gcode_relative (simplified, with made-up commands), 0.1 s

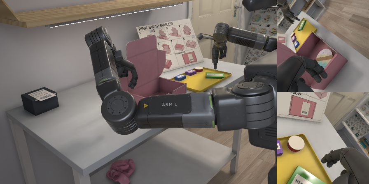R 557 -469 78, 0 0 -100, 51 -86 0, 91, tips 15 -6 124, 24 100 125, 6 100 125, -10 41 66, -22 39 60. L 563 194 157, 14 3 -99, 15 99 5, 50, tips 15 -14 124, 24 -80 125, 7 -79 125, -10 -40 67, -22 -39 60. Base. Camera -177 835 549, 66 -64 -39, -71 -70 -5

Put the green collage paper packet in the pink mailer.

T1 G91 G1 X-0.5 Y-0.9 Z-10.8 A0.0 B-0.1 C-0.2 S90.4
T2 G91 G1 X0.0 Y0.0 Z0.0 A0.0 B0.0 C0.0 S49.8
